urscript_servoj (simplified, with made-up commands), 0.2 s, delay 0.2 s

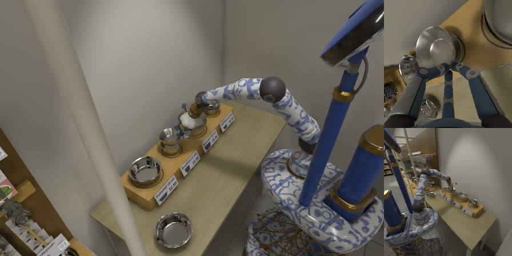R joints -60 32 -33 94 -138 -34 -44, 537 377 203, 34 36 -87, -56 -66 -50, 6, tips 0 -7 147, 8 10 150, -11 8 149. Torso joints 528. Camera -367 872 1107, 65 -41 -65, -57 -82 -5
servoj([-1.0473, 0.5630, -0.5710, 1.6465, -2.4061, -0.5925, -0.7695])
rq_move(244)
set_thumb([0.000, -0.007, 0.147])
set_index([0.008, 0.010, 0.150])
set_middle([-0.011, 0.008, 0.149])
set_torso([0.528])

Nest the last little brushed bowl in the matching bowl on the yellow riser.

servoj([-0.9057, 0.5278, -0.3340, 1.8254, -2.1727, -0.2619, -1.0722])
rq_move(255)
set_thumb([0.000, -0.001, 0.144])
set_index([0.006, 0.005, 0.148])
set_middle([-0.010, 0.004, 0.147])
